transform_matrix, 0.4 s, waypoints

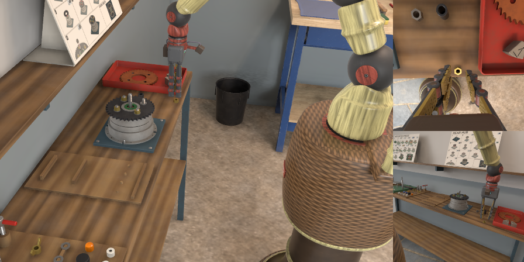R 584 -252 52, 0 0 -100, 0 -100 0, 30. Base. Camera 373 1166 800, 7 -84 -54, -99 -12 6
matrix: 1.000 -0.002 -0.002 0.584 -0.002 -1.000 -0.003 -0.252 -0.002 0.003 -1.000 0.052; gripper: 0.030
base: 0.000 0.000 0.000

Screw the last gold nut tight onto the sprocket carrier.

matrix: 1.000 -0.011 -0.001 0.582 -0.011 -1.000 -0.003 -0.251 -0.001 0.003 -1.000 0.022
